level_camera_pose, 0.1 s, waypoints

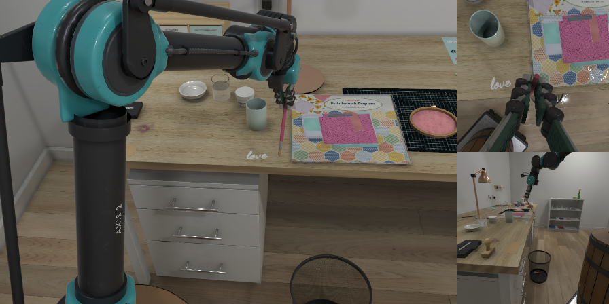R 104 674 913, 15 94 31, 93 -3 -36, 6. Camera 1603, -4 67 74, 100 6 0
R526668478515594531593497464006

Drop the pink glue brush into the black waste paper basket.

R531681466516595528591497459001
